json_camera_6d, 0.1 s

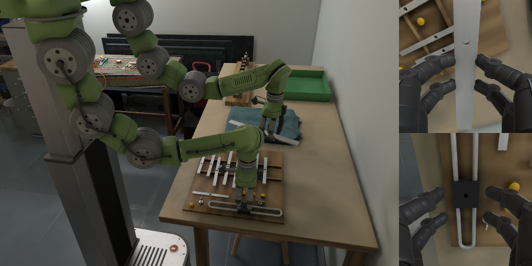R 155 227 1052, 4 84 54, 21 -54 82, 47, tips 18 -32 147, 18 32 147, -18 31 147, -18 -31 146. L 277 4 1197, 4 84 54, 62 -45 65, 20, tips 18 18 146, 18 -18 146, -18 -18 146, -18 18 146. Base. Camera 827, -4 -84 -54
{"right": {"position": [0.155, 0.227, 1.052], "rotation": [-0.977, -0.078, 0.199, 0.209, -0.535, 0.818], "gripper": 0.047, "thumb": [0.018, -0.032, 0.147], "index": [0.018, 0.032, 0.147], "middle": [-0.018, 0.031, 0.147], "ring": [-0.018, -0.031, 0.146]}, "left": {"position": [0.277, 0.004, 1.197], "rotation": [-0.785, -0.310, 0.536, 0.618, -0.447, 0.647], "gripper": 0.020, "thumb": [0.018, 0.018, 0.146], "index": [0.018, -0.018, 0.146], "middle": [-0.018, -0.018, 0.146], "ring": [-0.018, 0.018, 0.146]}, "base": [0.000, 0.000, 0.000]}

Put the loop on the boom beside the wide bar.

{"right": {"position": [0.155, 0.231, 1.054], "rotation": [-0.977, -0.078, 0.199, 0.210, -0.536, 0.818], "gripper": 0.047, "thumb": [0.018, -0.031, 0.147], "index": [0.018, 0.032, 0.147], "middle": [-0.018, 0.032, 0.146], "ring": [-0.018, -0.031, 0.146]}, "left": {"position": [0.277, 0.003, 1.197], "rotation": [-0.785, -0.311, 0.535, 0.618, -0.447, 0.647], "gripper": 0.005, "thumb": [0.018, -0.004, 0.136], "index": [0.018, 0.013, 0.130], "middle": [-0.018, 0.012, 0.131], "ring": [-0.018, -0.012, 0.131]}, "base": [0.000, 0.000, 0.000]}
